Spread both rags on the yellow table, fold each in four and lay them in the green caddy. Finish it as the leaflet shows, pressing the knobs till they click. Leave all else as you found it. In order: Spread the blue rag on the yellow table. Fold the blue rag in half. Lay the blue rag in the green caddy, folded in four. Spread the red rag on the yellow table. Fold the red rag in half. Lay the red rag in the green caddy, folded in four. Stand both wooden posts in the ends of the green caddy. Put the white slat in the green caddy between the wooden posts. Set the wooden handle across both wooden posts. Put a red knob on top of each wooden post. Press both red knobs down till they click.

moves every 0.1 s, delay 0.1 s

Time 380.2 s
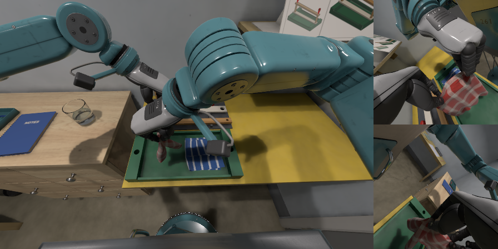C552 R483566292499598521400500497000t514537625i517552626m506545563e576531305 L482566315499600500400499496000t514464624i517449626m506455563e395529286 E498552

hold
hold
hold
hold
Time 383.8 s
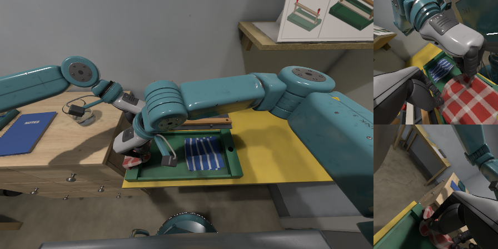C552 R467589290500599511400501491000t514537625i517552626m506545563e559543307 L466589314500599490400500496000t514464624i517449626m506455563e384541276 E498552

R536529501 L536529502
R533528501 L533528501
R531528501 L531527501e522512515
R529527501 L529527501e523511514
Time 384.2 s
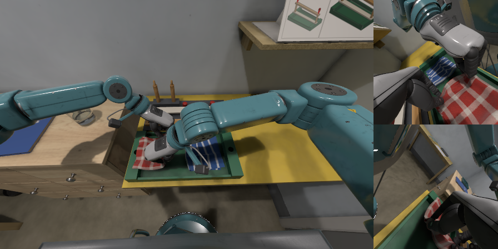C552 R482601291500599511400500491000t514537625i517552626m506545563e575551304 L481602314500599489400500496000t514464624i517449626m506455563e394547285 E498552

R527525501 L527525501e522512512
R521520500 L521520500e517510509
R514513500 L514513501
R507506500 L506506501
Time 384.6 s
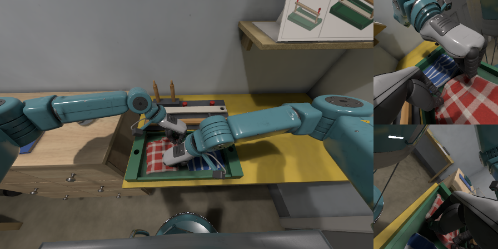C552 R492611291500599511400501491000t514537625i517552626m506545563e587556300 L492611314500599490400500496000t514464624i517449626m506455563e403551290 E498552

R502502500 L501503500
hold
hold
R495494500 L494494500
R488485500 L487486500
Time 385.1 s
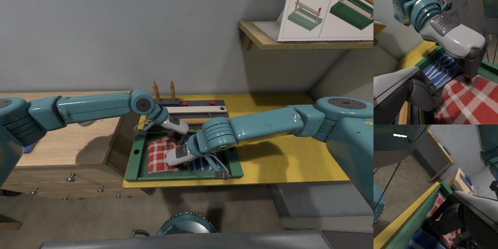C552 R494612291500599511400501491000t514537625i517552626m506545563e589557299 L493612315500599490400500496000t515464624i517449626m506455563e405552291 E498552

R479473499 L478474500
R473464499 L473464499
R469459499 L469459499
R467459499e466473511 L467458499e476478484
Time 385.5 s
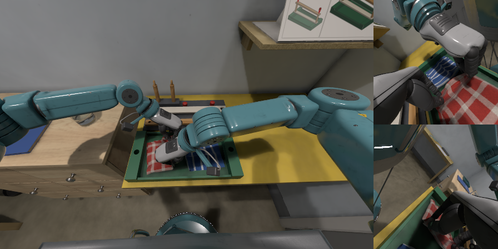C552 R486601291500599511400501491000t514537625i517552626m506545563e581552303 L485602314500599490400500496000t515464624i517449626m506455563e398547287 E498552

R466460499 L466459499e476479482
R465460499 L465460498e478482481
R464463498 L463462499e479485480
R461465498 L460465499e480487479
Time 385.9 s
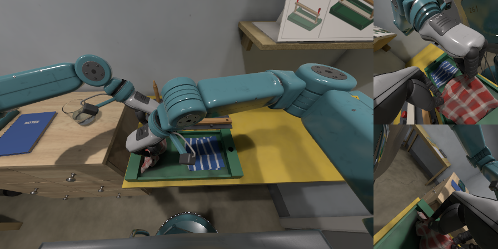C552 R471584290500599511400501491000t514537625i517552626m506545563e565541307 L471585314501600490400500496000t515464624i517449626m506455563e388539280 E498552

R456474498e457481497 L456473499e480491476
R452482499e456474493 L452481499e480495474
R450490498e456469488 L449490498e481498473
R452496499e457480486 L450495498
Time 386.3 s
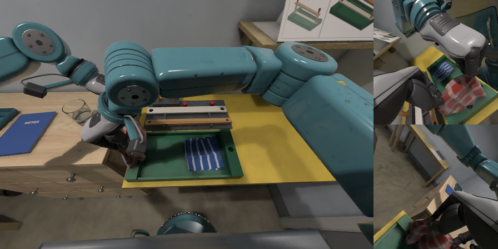C552 R453573290500599510400501491000t514537625i517552626m506545563e546531305 L452573313501600490400500496000t515464624i517449626m506455563e379535270 E498552

R462498500e466494488 L461498499
R474499500500500501500e476500491 L475499500
R488500500 L488499500
L496500500
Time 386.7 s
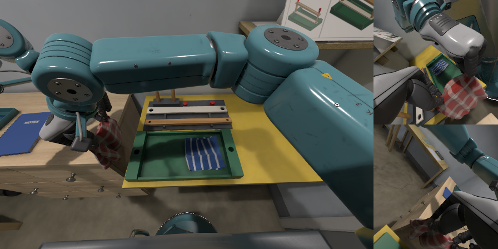C552 R437571289500599510400501491000t514537625i517552626m506545563e531526300 L436571312501599490400500496000t515464624i517449626m506455563e374535261 E498552

R500501500
hold
hold
hold
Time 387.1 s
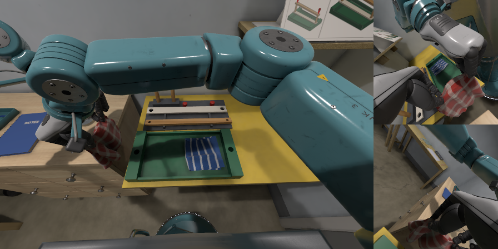C552 R436571289500599510400501491000t514537625i517552626m506545563e531526299 L435571312500599490400500496000t515464624i517449626m506455563e373535260 E498552

hold
hold
hold
hold
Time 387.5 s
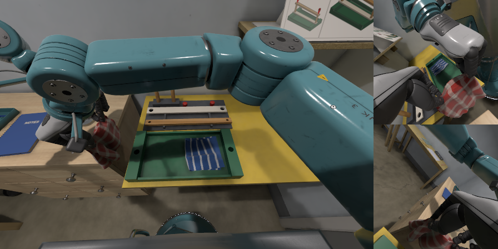C552 R436571289500599510400501491000t514537625i517552626m506545563e531526300 L435571312500599490400500496000t515464624i517449626m506455563e373535261 E498552

hold
hold
hold
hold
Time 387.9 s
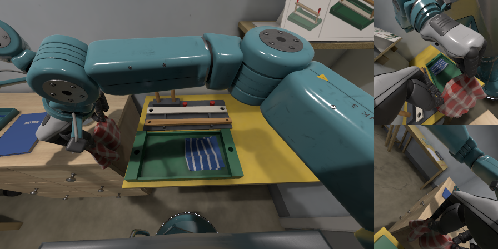C552 R436571289500599510400501491000t514537625i517552626m506545563e531526300 L435571312500599490400500496000t515464624i517449626m506455563e373535261 E498552

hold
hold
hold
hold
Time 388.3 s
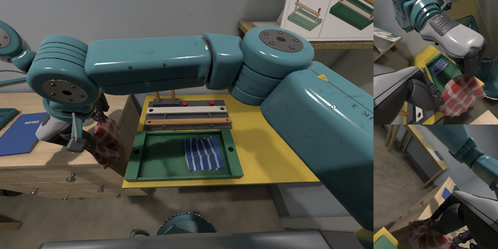C552 R436571289500599510400501491000t514537625i517552626m506545563e531526300 L435571312500599490400500496000t515464624i517449626m506455563e373535261 E498552

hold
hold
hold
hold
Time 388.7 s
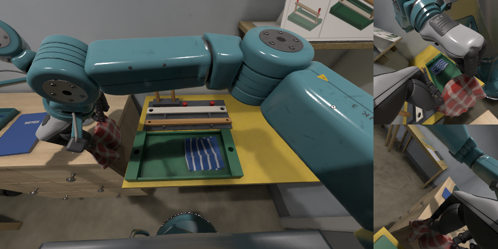C552 R436571289500599510400501491000t514537625i517552626m506545563e531526300 L435571312500599490400500496000t515464624i517449626m506455563e373535261 E498552

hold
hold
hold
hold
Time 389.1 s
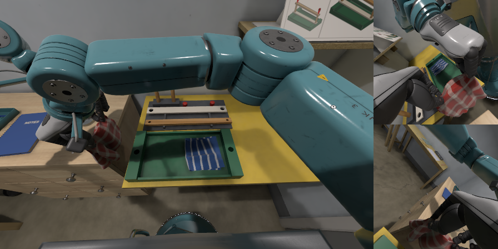C552 R436571289500599510400501491000t514537625i517552626m506545563e531526300 L435571312500599490400500496000t515464624i517449626m506455563e373535261 E498552

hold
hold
R500507500 L500507500
R499517500 L499517500
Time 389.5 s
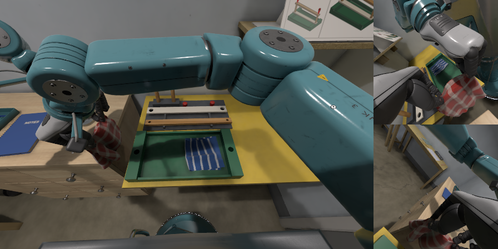C552 R436571289500599510400501491000t514537625i517552626m506545563e531526300 L435571312500599490400500496000t515464624i517449626m506455563e373535261 E498552

R498531500 L499531500
R499541500 L499541500
R505545500e506533504 L505545500
R513543500e512540505 L513542501
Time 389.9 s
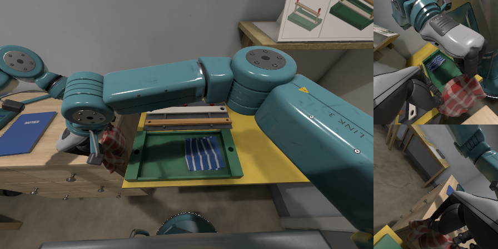C552 R435583289500599510400501491000t514537625i517552626m506545563e530532300 L434583312500599489400500496000t515464624i517449626m506455563e373539260 E498552

R525532501e524535507 L525532501
R535521501e534523509 L535521501
R540513501e539521508 L540513501
R541510501e540519506 L541509501
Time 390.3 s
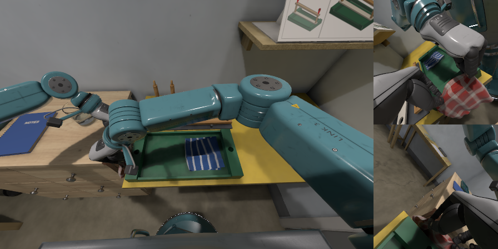C552 R447598289499599511400500491000t514537625i517552626m506545563e539546303 L446598313500599489400500496000t515464624i517449626m506455563e376544265 E498552

R540507502 L540507502
R539506502 L539506502e519503523
R539506501 L539505501e519501522
R538505501 L538505501e521502522
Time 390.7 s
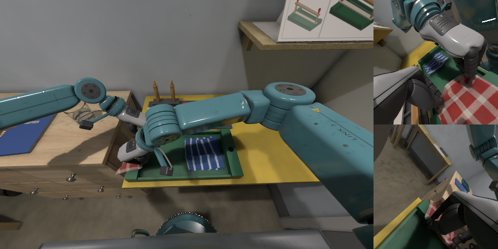C552 R462601290499599511400500491000t514537625i517552626m506545563e556552305 L461601313500599489400500496000t515464624i517449626m506455563e383547274 E498552

R537506501 L537507501e522504521
R536508501 L536508501
R534511501 L534510501
R532514501 L532513501
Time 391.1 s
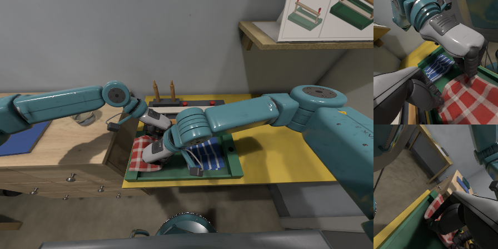C552 R480604291499599511400500491000t514537625i517552626m506545563e573553304 L479604314500599490400500496000t515464624i517449626m506455563e393548284 E498552

R529516501 L529515501
R526515501 L526516501
R520512500 L519512501
R513508500 L512508500
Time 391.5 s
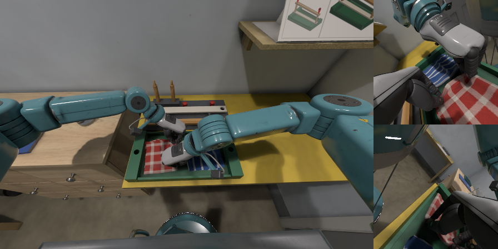C552 R491610291499599510400500491000t514537625i517552626m506545563e586556300 L490610314500599490400500496000t515464624i517449626m506455563e402552290 E498552

R506504500 L506504501
hold
hold
hold
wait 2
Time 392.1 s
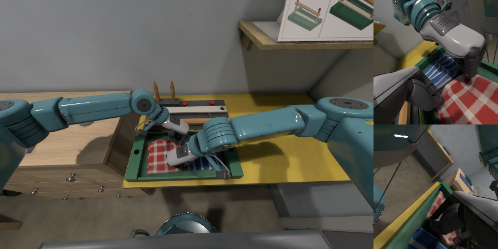C552 R494612291500599510400501491000t514537625i517552626m506545563e589557299 L493612315500599490400500496000t515464624i517449626m506455563e405553291 E498552

Rt502510497i501490496m500500501 Lt501491497i501508497m500500501
Rt502497499i500504500m500499505 Lt501503499i500494500m500501505
Rt502485500i499520500m500500506 Lt500515500i498479500m500503508
Rt502481500i499525500m500498507 Lt500519500i499476500m500501508
Rt500484500i499521499m500500504 Lt500519500i499480500
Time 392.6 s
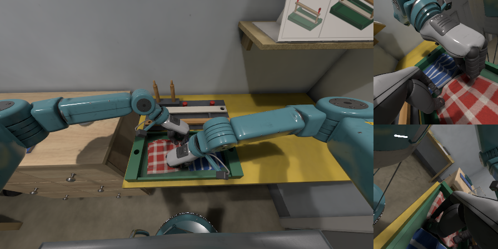C552 R494612291500599510400501491009t515529624i516562626m506544568e589556299 L493612315500599490400500496009t515471624i516438626m507457569e405553291 E498552

Ri499509499 Lt500514500i500491500m500499504
Rm500500504 Lt500504500
Rt500499500 Lt500499500
Lt500496500
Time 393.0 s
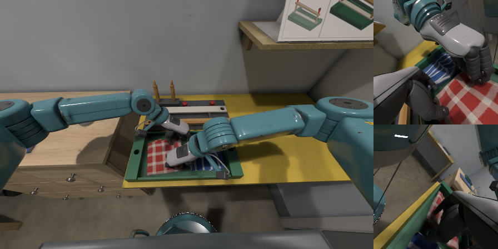C552 R494612291500599510400501491028t515517624i515577625m506544573e589557299 L493612315500599490400500496031t515486624i515424626m507456574e405553291 E498552

hold
hold
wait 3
R500497500 L500497500e500495501
R500492500 L500492500
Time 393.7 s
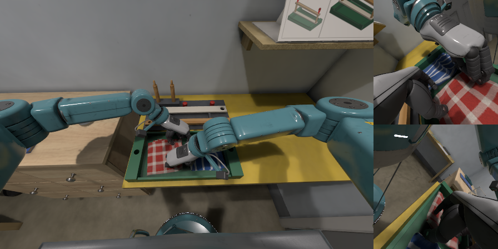C552 R494612291500599510400501491028t515517624i515577625m506543574e589557299 L493612315500599490400500496028t515483624i515424626m507456574e405553291 E498552

R500484501 L499484500
R500475502 L499476500
R502469505499503500500 L495468502500497500500
R505465510499506500500e507475502 L488464503501494500500
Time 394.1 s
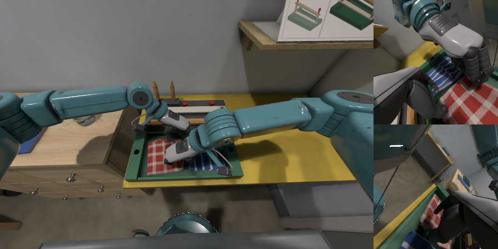C552 R494604292500599510400501492028t515517624i515577625m506543574e589553299 L493604315500599490400500495028t515483624i515424626m507456574e404549291 E498552

R509466518498510501500 L480466506502490501500
R511470525497514501500 L472470509503485501500e475478485
R513473530496516501500 L468474511503483501500e472479481
R514475532496517500500 L467475510503482501500
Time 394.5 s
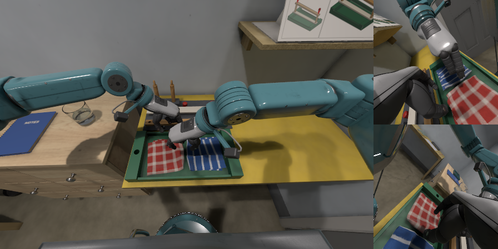C552 R498590300500600507400499508028t515517624i515577625m506543574e594544299 L483590318501600494403500478028t515483624i515424626m507456574e396541287 E498552

R514476531497517500500 L467476510503482501500
R514477530497517501500 L467477511503483501500
R512480526497514501500 L473481509503486501500
R509487519498510500500 L481486506502489501500
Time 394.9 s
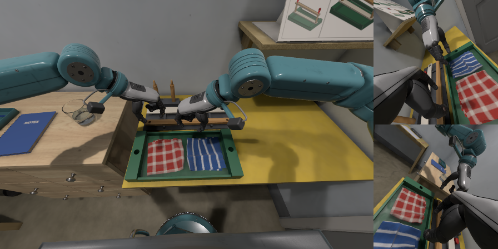C552 R503581311500600502405499530028t515517624i515577625m506543574e598538297 L471581322501600498410500456028t515483624i515424626m507456574e386534278 E498552

R504493510499506500500 L489492504501494501500
R502497504
hold
R500500500 L501500500500500500500
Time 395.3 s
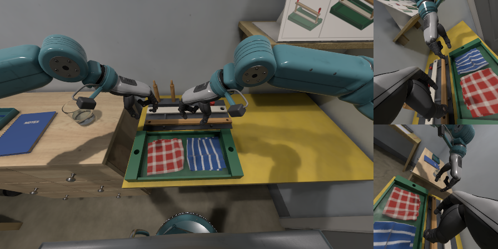C552 R506577317500600500408500540028t515517624i515577625m506543574e599536296 L465577324500600500415500447028t515483624i515424626m507456574e383533274 E498552

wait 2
L500500500t500501500i500498500m500500501
Lt500508501i501490501m499499513
Lt500518501i503480500m498487534
Lt500525499i505476499m498457547
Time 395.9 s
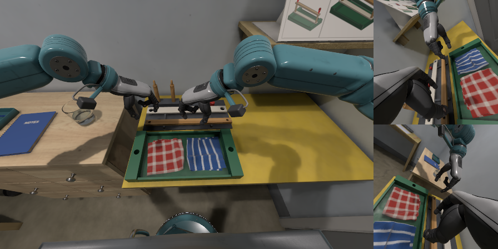C552 R506577317500600500408500539028t515517624i515577625m506543574e599536296 L465577324500600500415500447035t515487625i516417626m506457582e383533275 E498552

Lt500522498m499446536
Li503490498m500452516
Lm500476502
Lm500488499
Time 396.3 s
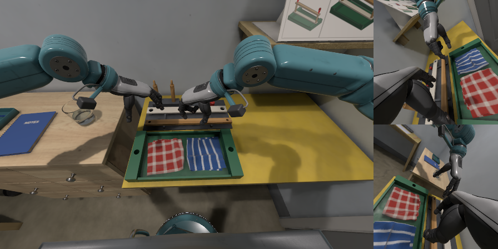C552 R506577317500600500408500539028t515517624i515577625m506543574e599536296 L465577324500600500415500447095t515511623i520396625m504405626e383533275 E498552

hold
Lm500497500
Rt500499500i500502501m500500501
Rt500492501i501510502m499502513
Rt500482501i504519501m498514534
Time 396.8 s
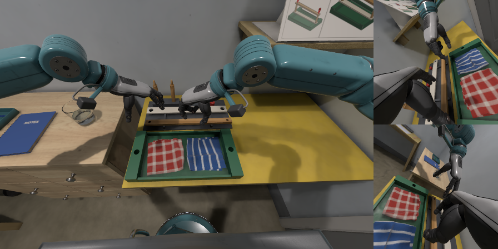C552 R506577317500600500408500539028t515517624i515577625m506543575e599536296 L465577324500600500415500447096t515512623i521395624m504393625e383533275 E498552

Rt500475499i505521499m498544546
Rt500479498i504518498m498553536
Ri503511498m500547516
Rt500495499m500525502
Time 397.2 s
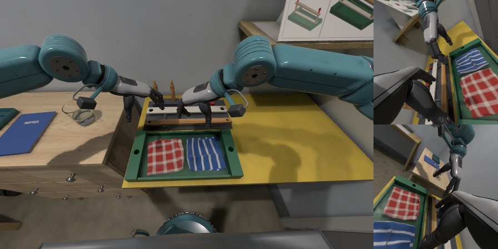C552 R506577317500600500408500539082t515493624i519600625m504580623e599536296 L465577324500600500415500447096t515512623i521395624m504393625e383533275 E498552

Rm500512499
Ri500497501m500501499 Lt500497501m500501500
R498500504500502500500t500506501i500491501m500493500 L499500503500498500500t500489501i500506501m500506500
R495499510500504500500t500511501i500486501m500487500 L499499508500496500500t500484501i500511501m500512500
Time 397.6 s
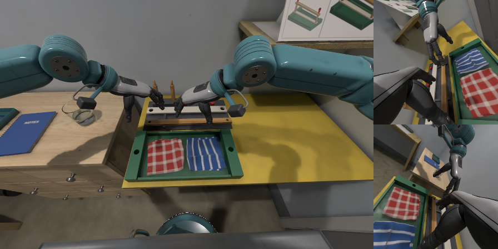C552 R506577317500600500408500539096t515488623i521605624m504605625e599536296 L465577324500600500415500447096t515512623i521395624m504394625e383533275 E498552

R491498520500509500500t500514501i500488500m500487500 L498498516500493500500i500512500m500512500
R486497530500513500500t500513500i500489500m500488500 L497497525500488500500t500489500i500511500m500512500
R483497536500516500500t500512500i500489500m500488500e475492512 L496496530500485500500t500488500i500512500m500512500e509493508
R482497538501518500500t500512500i500488500m500488500 L495496531501485500500t500486500i500513500m500512500
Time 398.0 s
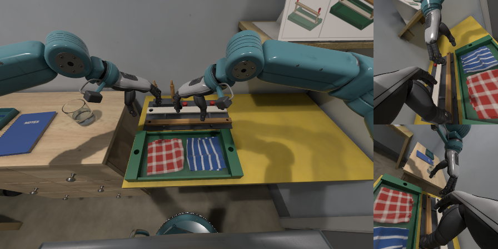C552 R503576323500600500412500548075t515501625i521591625m504591625e594536299 L465576328500600500420500441075t515497624i521407625m504406625e385532277 E498552

R481495539501518500500t500512500i500489500m500488500 L496496531501485500500t500489500i500512500m500512500
R481496540500518500500t500510500i500495500m500495500 L496497532500484500500t500497500i500505500m500511500
R481496540500518500500t500503500i500496500m500496500 L496496533500484500500t500498500i500505500m500505500
R482496540501518500500t500503500 L496496533501485500500t500501500i500501500m499500500
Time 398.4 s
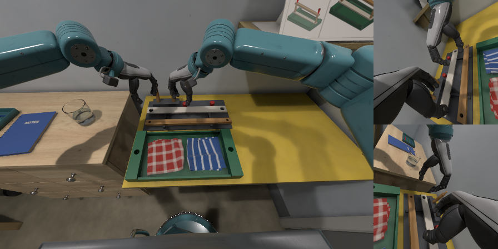C552 R495575339500600499427500568047t515515624i521577626m504577625e581533304 L463575342500600500435500424046t515483624i521422625m504420625e389530281 E498552

R482496541501517500500t500501500i500496500 L497496535501486500500t500496499i500504499m500500499
R483498545501515500500t500506499i500495499m500497500e459495504 L498498538500487501500t500499500i500502500m500502500e522495515
R485500547501510500500t500501500i500501500m500499500e458497502 L501500542500491501500t500498500m500502500e528497517
R488501548501505500500i500502500m500501500 L503502545501496500500t500495500i500504500m500503500e531501519
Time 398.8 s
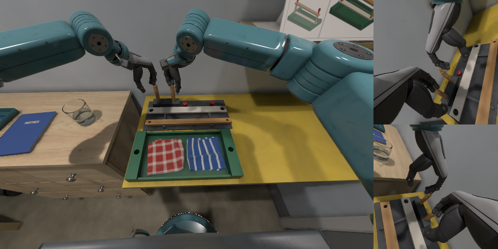C552 R486573359500600499449501586038t515520624i521572625m504574625e564531307 L461573359500600499455499411041t515481624i521426625m504424625e397529287 E498552

R492502540501502500500m500501500 L504503539501498500500t499500500i501500500m500501500
R495502528m500501500 L503502528t500501500i500499500
R497501516 L502501515m500499500
hold
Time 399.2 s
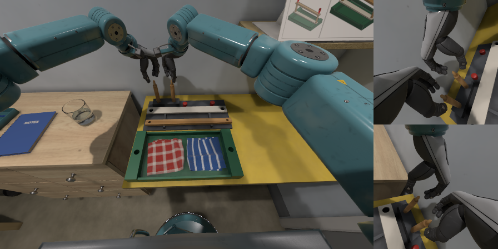C552 R482574375500600499453501588039t515520624i521574625m504574625e547532305 L462574375500600499460499409038t515480624i521427625m504426625e410529294 E498552

L500500501
hold
hold
hold
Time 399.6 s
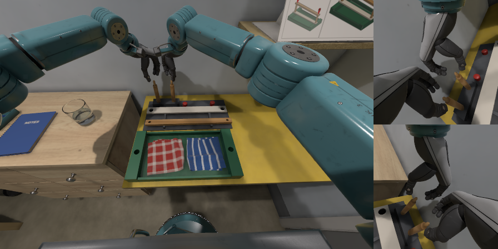C552 R482574377500600500453501588039t515520624i521574625m504574625e545532305 L462574376500600500459500409040t515481624i521426625m504425625e411530295 E498552

R500506500 L500506500
R500512500 L501513500
R501520500 L500521500
R501525500 L500525500
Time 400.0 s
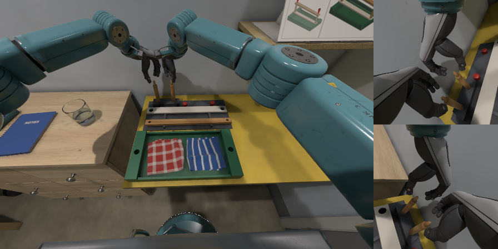C552 R482576377500600500453500588039t515520624i521574625m504574625e545534305 L463576376500600500459500409040t515481624i521426625m504425625e411531295 E498552

R500528499 L500527500
R499527499 L500526500
R500520500 L500521500
R500513500 L500513500
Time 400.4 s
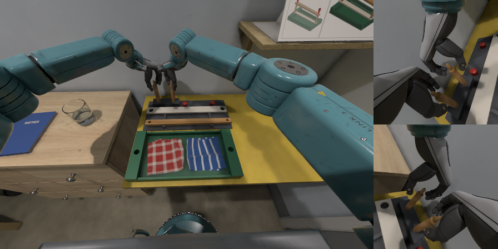C552 R482588377500600500453500588039t515520624i521574625m504574625e546540305 L463587376500600500459500409040t515481624i521426625m504425625e410537295 E498552

R500506500 L500506500
hold
hold
hold
